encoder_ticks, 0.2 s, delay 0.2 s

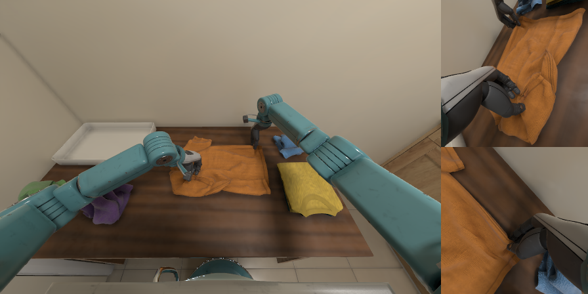R joints 71 9 -52 40 45 -83 23, 603 -162 837, -50 0 -87, 87 0 -50, 0, tips 17 44 122, 22 57 125, 4 53 124. L joints 50 34 -58 116 40 -84 36, 440 108 861, -17 9 -98, -87 46 19, 23, tips 15 -28 124, 22 -66 125, 4 -65 125. Torso joints 301. Base. Head 0 49. Camera 149 0 1353, 66 0 -75, 0 -100 0
2856,2146,1462,2506,2559,1103,2308,0,17,44,122,22,57,125,4,53,124,2615,2438,1383,3364,2498,1087,2460,23,15,-28,124,22,-66,125,4,-65,125,301,0,0,2048,2048,2602

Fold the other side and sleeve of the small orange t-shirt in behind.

2856,2146,1462,2505,2559,1103,2307,0,20,74,105,19,33,113,5,43,119,2587,2449,1380,3356,2462,1145,2454,23,15,-28,124,21,-66,125,4,-65,125,301,0,0,2048,2049,2602
